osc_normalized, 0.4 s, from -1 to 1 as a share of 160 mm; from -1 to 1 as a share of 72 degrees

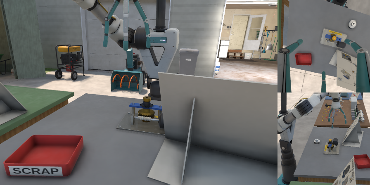R 517 12 312, 0 0 -100, 10 99 0, 169, tips 0 -91 200, 79 45 200, -79 45 200. Base. Camera 1068 274 340, -89 -34 -31, -37 93 3

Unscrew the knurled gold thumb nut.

[-0.133, 0.119, -0.032, -0.002, 0.000, -0.268, -0.53, 0.000, 0.092, 0.001, -0.078, -0.046, 0.002, 0.078, -0.046, 0.002, 0.000, 0.000, 0.000]
